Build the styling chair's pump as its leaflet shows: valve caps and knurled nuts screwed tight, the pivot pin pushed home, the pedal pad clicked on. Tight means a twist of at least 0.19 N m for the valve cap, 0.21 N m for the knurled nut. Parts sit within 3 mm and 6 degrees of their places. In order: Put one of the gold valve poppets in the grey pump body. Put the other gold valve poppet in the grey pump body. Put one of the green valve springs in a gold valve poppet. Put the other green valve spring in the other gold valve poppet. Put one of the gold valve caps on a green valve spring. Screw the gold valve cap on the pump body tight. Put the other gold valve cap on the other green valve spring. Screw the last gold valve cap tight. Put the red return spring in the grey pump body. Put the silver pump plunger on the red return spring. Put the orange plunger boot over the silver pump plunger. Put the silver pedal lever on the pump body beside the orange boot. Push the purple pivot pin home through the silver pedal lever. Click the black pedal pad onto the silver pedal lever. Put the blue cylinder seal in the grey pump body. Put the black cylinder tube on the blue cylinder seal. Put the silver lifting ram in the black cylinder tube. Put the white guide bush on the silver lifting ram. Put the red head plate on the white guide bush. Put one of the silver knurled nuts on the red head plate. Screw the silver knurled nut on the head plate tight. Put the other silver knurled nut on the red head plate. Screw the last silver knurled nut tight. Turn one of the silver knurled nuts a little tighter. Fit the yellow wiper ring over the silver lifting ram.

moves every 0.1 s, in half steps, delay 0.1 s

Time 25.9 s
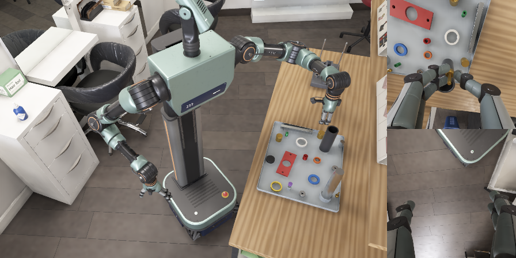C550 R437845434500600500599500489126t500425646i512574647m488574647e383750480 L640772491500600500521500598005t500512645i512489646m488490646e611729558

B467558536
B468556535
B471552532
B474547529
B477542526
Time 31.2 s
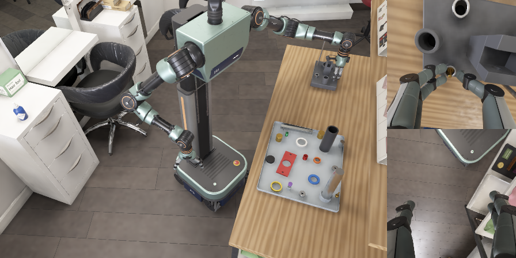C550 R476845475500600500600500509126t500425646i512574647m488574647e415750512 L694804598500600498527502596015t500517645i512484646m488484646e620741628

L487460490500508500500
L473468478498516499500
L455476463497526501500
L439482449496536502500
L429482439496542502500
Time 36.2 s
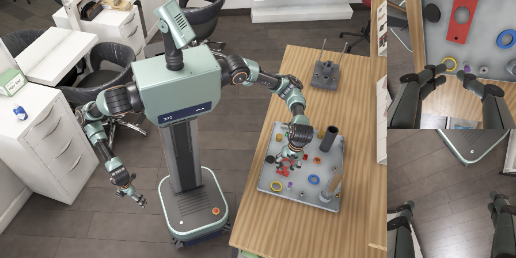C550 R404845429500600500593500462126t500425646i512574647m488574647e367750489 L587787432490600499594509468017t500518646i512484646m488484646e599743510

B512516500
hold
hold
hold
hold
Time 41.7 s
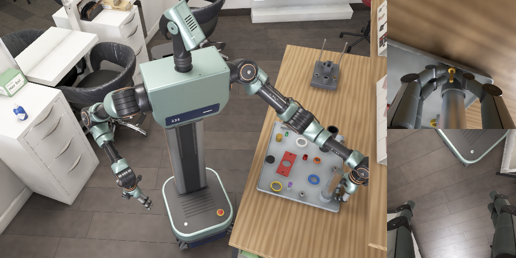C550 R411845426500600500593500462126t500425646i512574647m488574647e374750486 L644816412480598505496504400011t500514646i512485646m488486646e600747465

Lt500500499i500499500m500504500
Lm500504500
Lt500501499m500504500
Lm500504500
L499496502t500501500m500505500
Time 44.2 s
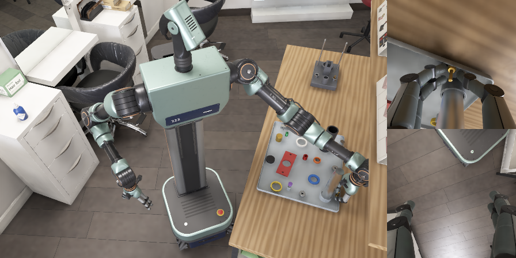C550 R411845426500600500593500462126t500425646i512574647m488574647e374750486 L644815412480597510496509400016t500517645i512484647m488484647e599746462

L499502502
hold
hold
Lt500497500i500504500m500504500
Lt500496500i500505500m500505500
Li500505500
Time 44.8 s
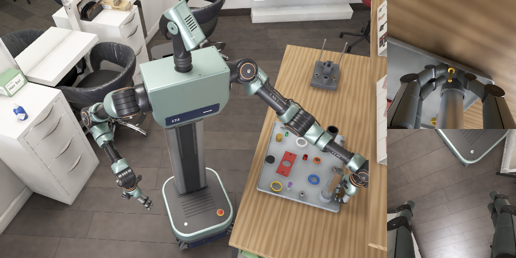C550 R411845426500600500593500462126t500425646i512574647m488574647e374750486 L644816412480597511495510401015t500517645i512484647m488484647e599745460

Lt500496501i500505500m500505500
Lt500501501i500500499m500505500
Lt500502500i500500499m500505500
Lm500505500
L499502502t500497499i500503499m500501499
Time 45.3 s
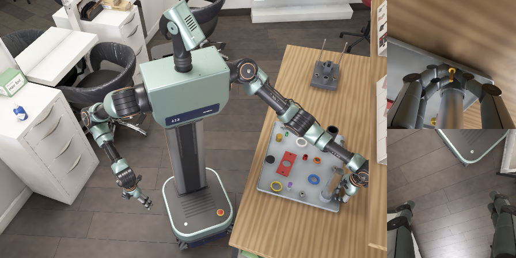C550 R411845426500600500593500462126t500425646i512574647m488574647e374750486 L644816412480597511495510401008t500515646i512486647m488492647e599745460

Lt500493499i500505499m500502499
Lt500490498i500508498m500503498
Lt500491497m500504498
L498498503i500510497
L498496503
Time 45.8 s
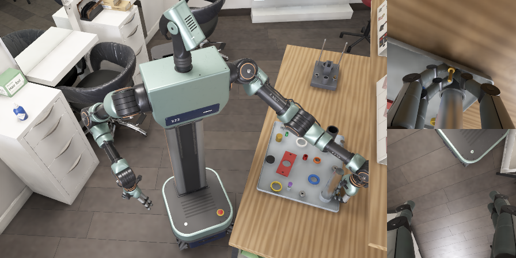C550 R411845426500600500593500462126t500425646i512574647m488574647e374750486 L644816412480597511495510401003t500511645i512486647m488496645e599745460

L498494503
L499490502
hold
hold
hold
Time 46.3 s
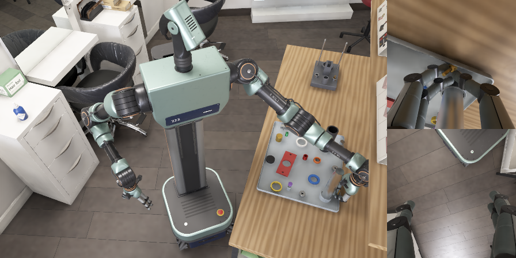C550 R411845426500600500593500462126t500425646i512574647m488574647e374750486 L644815412480597511495510401000t500509644i512488647m488498644e599746461

hold
Lt500497499i500507497m500501500
Lt500499500i500502499
Lt500501500i500499500m500499500
hold
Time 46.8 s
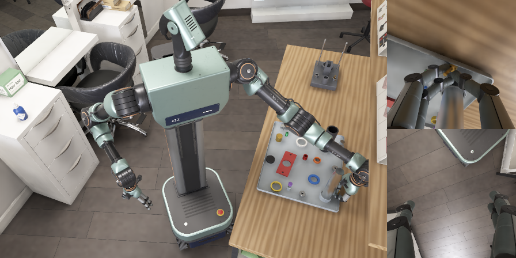C550 R411845426500600500593500462126t500425646i512574647m488574647e374750486 L643814412480597511495510401000t500509644i512488647m488498644e599745460

Lt500502500i500499500m500497500
Lt500503500i500497500m500496500
Lt500505500i500496500m500495500
L499498502501498498500i500496500
L501494503500490496500i500498500m500496501
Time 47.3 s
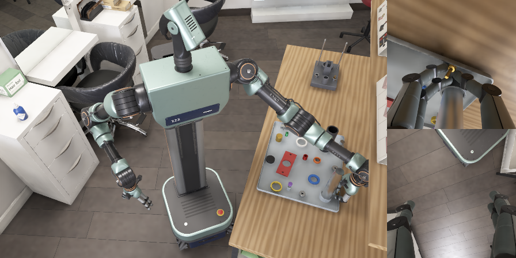C550 R411845426500600500593500462126t500425646i512574647m488574647e374750486 L644815412480597511495510401005t500513644i512485647m488494644e599745460

L503488502499478490500t500501501m500494502
L505486503498472487500t500501501i500501500m500494502
L505486503498468487500t500502501m500494501
L506492501496466486500m500496501
L506496501496468486500
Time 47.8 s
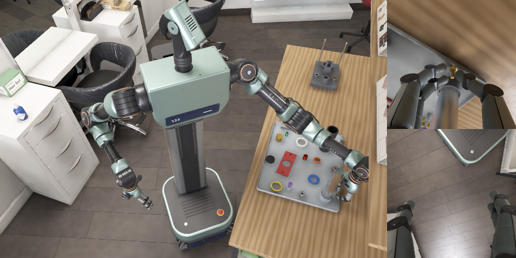C550 R411845426500600500593500462126t500425646i512574647m488574647e374750486 L645812412486599507516509402013t500516645i512484647m488487646e599749467

L504498500496474491500
L503498502497482494500
L501498503498490496500
hold
hold
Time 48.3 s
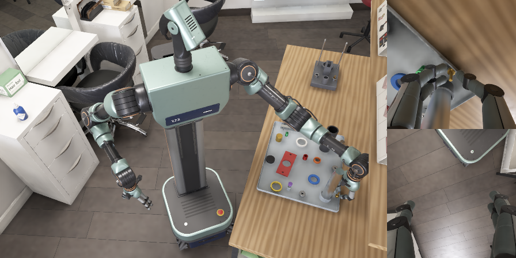C550 R411845426500600500593500462126t500425646i512574647m488574647e374750486 L647812412494600502537504407015t500517645i512484647m488485646e600751472

hold
L501496503i500502499m500501500
Lt500497499i500504499m500503499
L501498503t500497500i500504500m500503500
Lt500499500i500501500m500501500
Lt500497499i500502499m500502499
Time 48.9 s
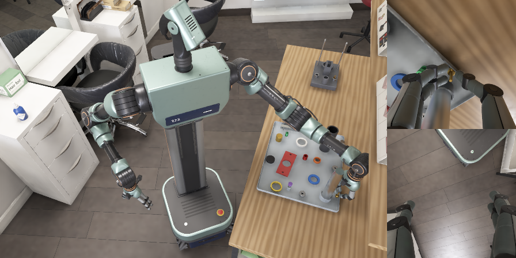C550 R411845426500600500593500462126t500425646i512574647m488574647e374750486 L647812412494600502537504407010t500515645i512487646m488487646e600751472

Lt500496500i500505500m500504500
Lt500497501
Lt500497501m500503501
Lt500496500i500505500m500504500
Lt500495500i500505500m500505500
Lt500495500m500505500
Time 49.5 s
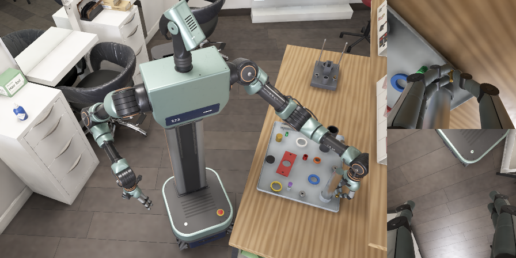C550 R411845426500600500593500462126t500425646i512574647m488574647e374750486 L647812412494600502537504407001t500510645i512492647m488491647e600751472

Lt500499499i500501499m500502499
Lt500497498i500501499m500503498
hold
Lt500495498i500503499m500505498
hold
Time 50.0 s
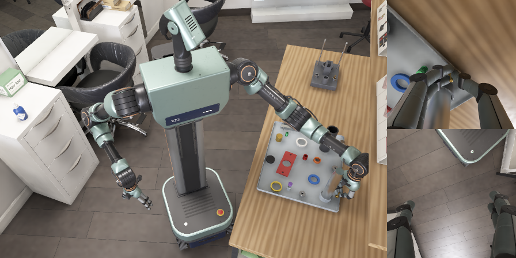C550 R411845426500600500593500462126t500425646i512574647m488574647e374750486 L647812412494600502537504407000t500508645i512496646m488492647e600751472

Lt500496499
Lm500506498
hold
L498494503
L498492503
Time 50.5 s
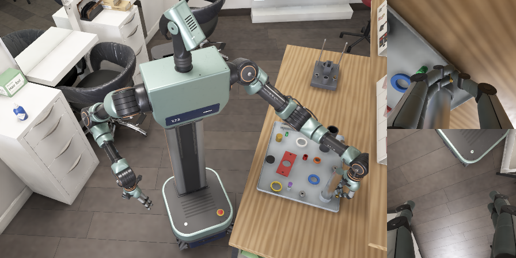C550 R411845426500600500593500462126t500425646i512574647m488574647e374750486 L647812412494600502537504407000t500508645i512497645m488492647e600751472

L497490505
L495490504
hold
hold
hold
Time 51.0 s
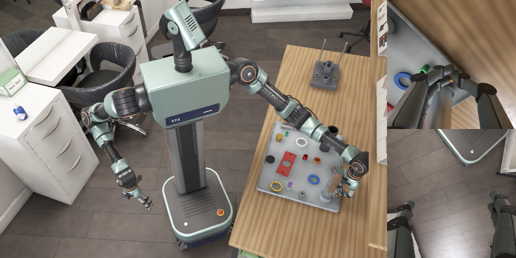C550 R411845426500600500593500462126t500425646i512574647m488574647e374750486 L647811413494600502537504407000t500508645i512497645m488492647e600751473

L502494513
L505488524
L507488532
L510488535
L510492543
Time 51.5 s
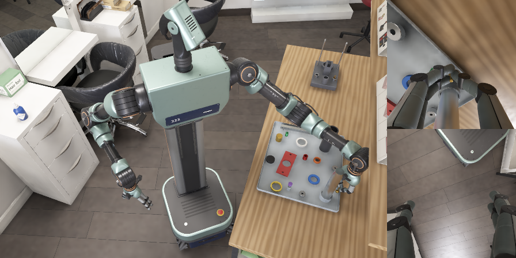C550 R411845426500600500593500462126t500425646i512574647m488574647e374750486 L648809417494600502537504407000t500508645i512497645m488492647e602750478

L512494551
L507494557
L497492558
L474490557
L450488555
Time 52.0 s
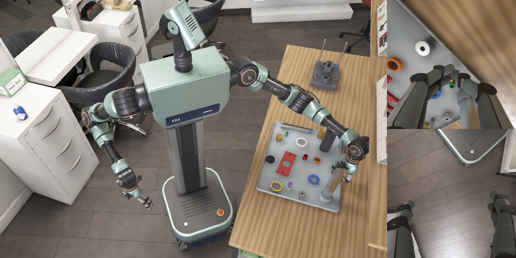C550 R411845426500600500593500462126t500425646i512574647m488574647e374750486 L649808431494600502537504407000t500508645i512497645m488492647e606746493

L430484545
L418478534
L418472511501502503500
L420464491501506503500
L429454475499506502500
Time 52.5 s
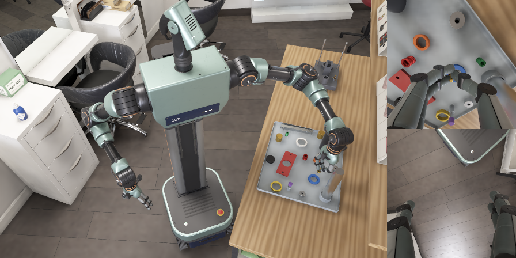C550 R411845426500600500593500462126t500425646i512574647m488574647e374750486 L630803439494600502536504407000t500508645i512497645m488492647e612730512

L438442467500508500500
L456430464500510500500
L466420462499512502500
L479430472501510503500
L490450481502506501500
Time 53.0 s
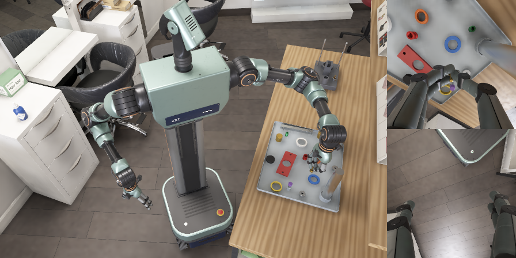C550 R411845426500600500593500462126t500425646i512574647m488574647e374750486 L617785430494600502527504404000t500508645i512497645m488492647e613730509

L496474491500504500500
hold
hold
hold
hold
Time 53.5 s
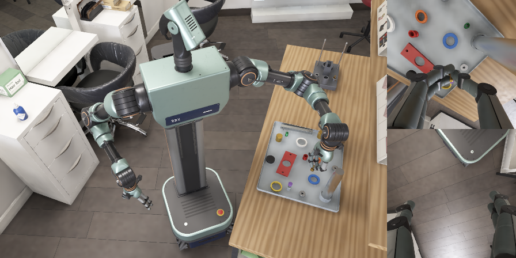C550 R411845426500600500593500462126t500425646i512574647m488574647e374750486 L617781428494600503525504403000t500508645i512497645m488492647e613733505

B496503502
B489508507
B480513512
B472518516
B464522520
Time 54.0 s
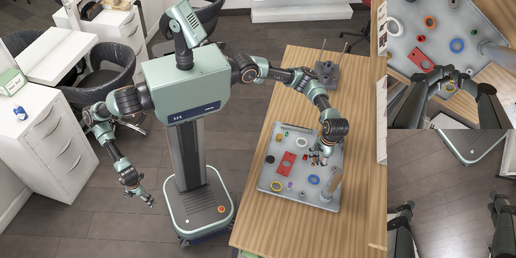C550 R414845430500600500594500465126t500425646i512574647m488574647e375750489 L620781438494600503527505404000t500508645i512497645m488492647e614733513

B458526524
B453530527
B449532530
B445534531
B442536533
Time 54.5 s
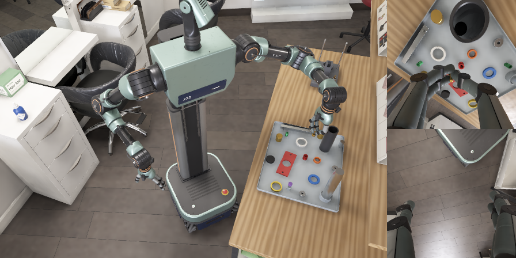C550 R427845453500600500597500474126t500425646i512574647m488574647e382750506 L631781481493600502537504407000t500508645i512497645m488492647e617732552

B441536534
B442536534
B444535532
B446534531
B451530529
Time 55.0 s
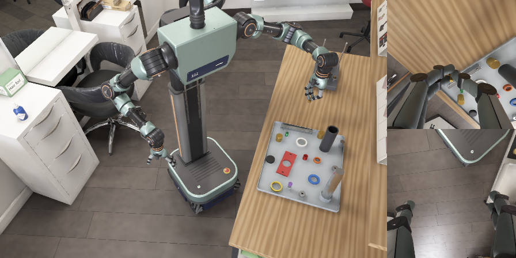C550 R440844484500600500599500486126t500425646i512574647m488574647e389750530 L639781537493600501548504412000t500508645i512497645m488492647e616733605

B455528527
B460525523
B467521519
B475516514
B484510509
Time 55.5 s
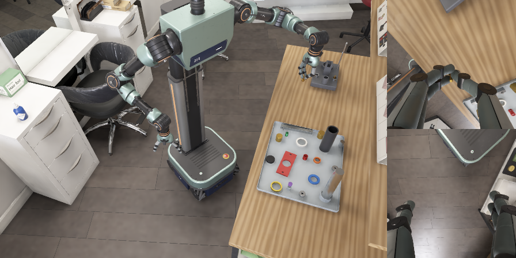C550 R446844505500600500600500495126t500425646i512574647m488574647e391750548 L639781576493600500555504417000t500508645i512497645m488492647e611733644

B491505505
hold
hold
hold
hold
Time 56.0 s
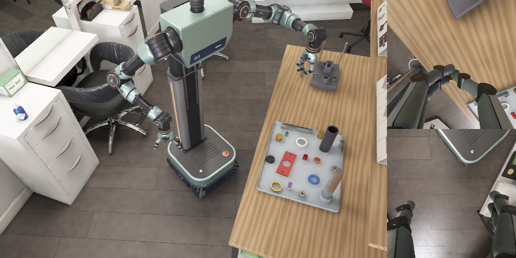C550 R446845508500600500600500496126t500425646i512574647m488574647e391750552 L639781580493600501556504418000t500508645i512497645m488492647e609733651

hold
hold
hold
hold
L516504512
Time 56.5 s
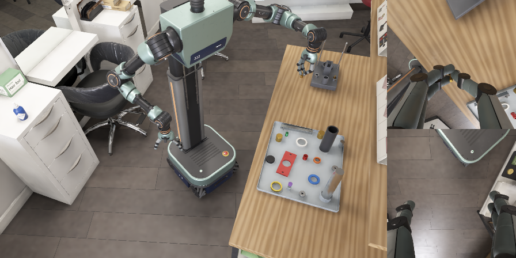C550 R447845508500600500600500496126t500425646i512574647m488574647e391750552 L639781581493600501556504418000t500508645i512497645m488492647e609733651

L538510526
L560516544
L577522555500498500500
L583530564500486500500
L578536565501470498500
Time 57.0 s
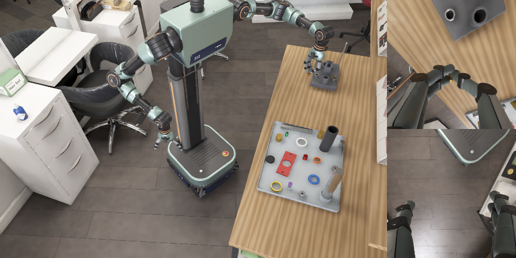C550 R447845508500600500600500496126t500425646i512574647m488574647e391750552 L654786591492600500558505419000t500508645i512497645m488492647e611727654

L570544567501450498500
L560546564501438498500
L545540554501444498500
L532526537499462497500
L515512518499480497500
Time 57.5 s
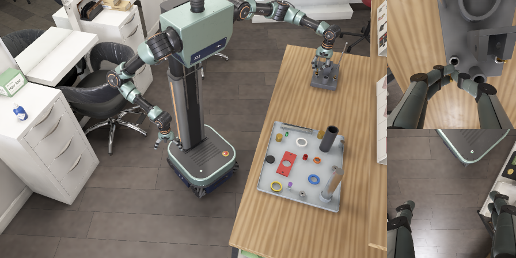C550 R447845508500600500600500496126t500425646i512574647m488574647e391750552 L670797607493600497588505452000t500508645i512497645m488492647e610728654

L501502505
hold
hold
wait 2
L498498499
hold
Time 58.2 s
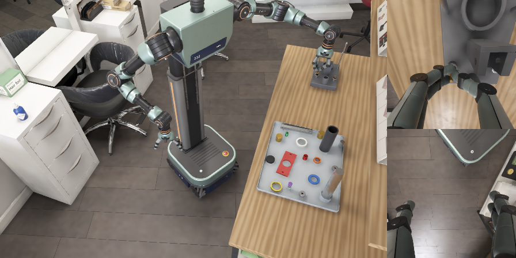C550 R447845508500600500600500496126t500425646i512574647m488574647e391750552 L671798608494600497590504457000t500508645i512497645m488492647e610728654

L498496499
hold
hold
L498498499
L498502499
L497508501502500501500
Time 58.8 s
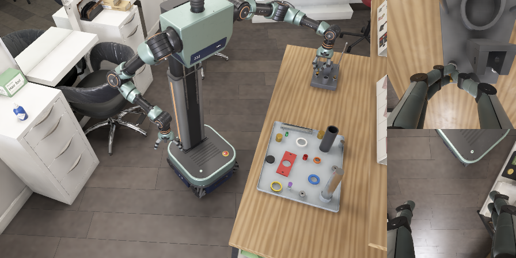C550 R447845508500600500600500496126t500425646i512574647m488574647e391750552 L672798608494600497590504457000t500508645i512497645m488492647e610728654

L497510501
L500508500
L499510502
L497510501
L497510501
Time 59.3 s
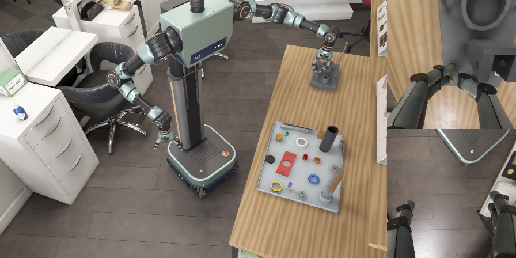C550 R447845508500600500600500496126t500425646i512574647m488574647e391750552 L672801608493600498590505457000t500508645i512497645m488492647e609732652

L498508499
L498508499
hold
hold
L499498502
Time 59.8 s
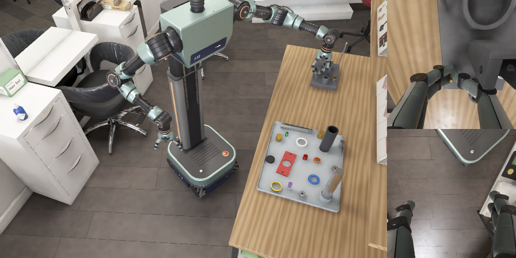C550 R447845508500600500600500496126t500425646i512574647m488574647e391750552 L672804608493600498590505457000t500508645i512497645m488492647e609734651

hold
hold
hold
Lt500497499i500501500m500503499
Lt500499500i500501500m500501500
Lt500501500i500499500m500499500
